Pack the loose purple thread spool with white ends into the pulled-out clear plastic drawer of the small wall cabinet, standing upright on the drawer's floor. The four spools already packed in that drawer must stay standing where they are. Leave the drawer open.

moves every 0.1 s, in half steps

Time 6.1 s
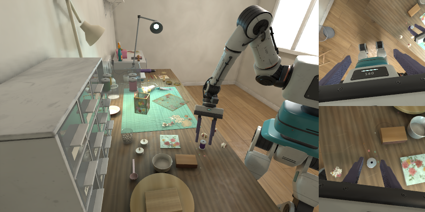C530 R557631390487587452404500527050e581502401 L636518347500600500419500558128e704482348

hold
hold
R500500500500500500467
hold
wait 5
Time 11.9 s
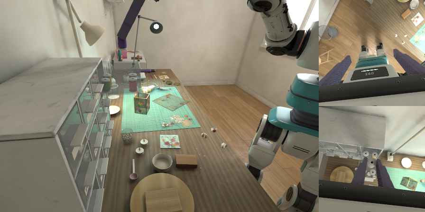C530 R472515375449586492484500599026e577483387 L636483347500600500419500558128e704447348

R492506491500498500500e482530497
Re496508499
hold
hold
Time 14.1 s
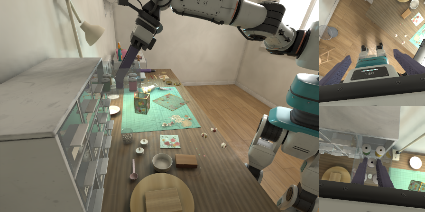C530 R468547373451587492483500599026e575501377 L636483347500600500419500558128e704447348

hold
hold
hold
hold
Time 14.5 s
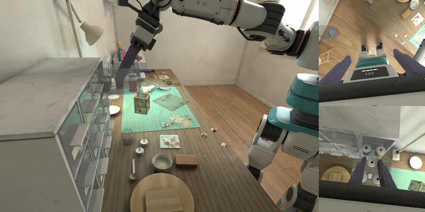C530 R468547373451587492483500599034e575501377 L636483347500600500419500558128e704447348

R500492500
R500478500
R506456502
R513436504
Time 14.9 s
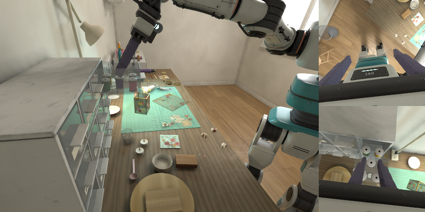C530 R468540373451587492484500599034e575499378 L636483347500600500419500558128e704447348

R524422503500500500505
R536414505
R546412508500500500540
R551414510500500500540
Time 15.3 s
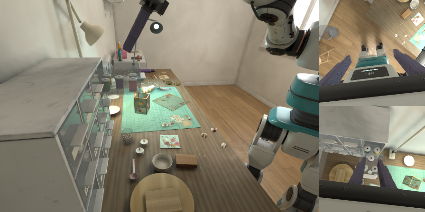C530 R477521374450586492483500599041e580489378 L636483347500600500419500558128e704447348

R550424509501500498540
R540438506501500498540
R526462504500500500527
R511486504
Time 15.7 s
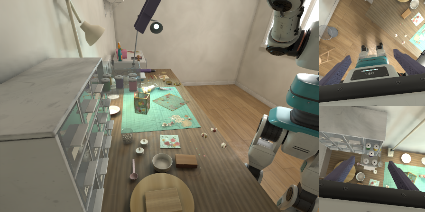C530 R485510376450586492483500599100e586483376 L636483347500600500419500558128e704447348

R502498501
hold
hold
hold
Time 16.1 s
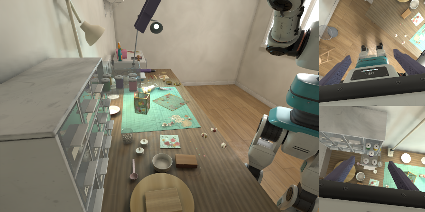C530 R485510376450586492483500599100e586482377 L636483347500600500419500558128e704447348

hold
hold
hold
hold
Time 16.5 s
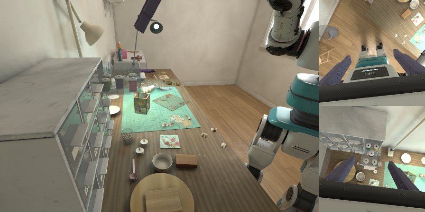C530 R485510376451586492483500599100e586482377 L636483347500600500419500558128e704447348

hold
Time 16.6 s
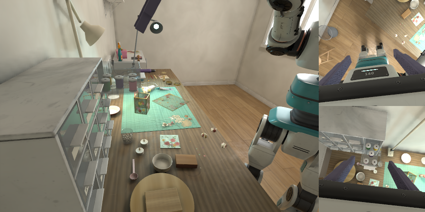C530 R485510376451586492483500599100e586482377 L636483347500600500419500558128e704447348

hold
hold
hold
hold
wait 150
done
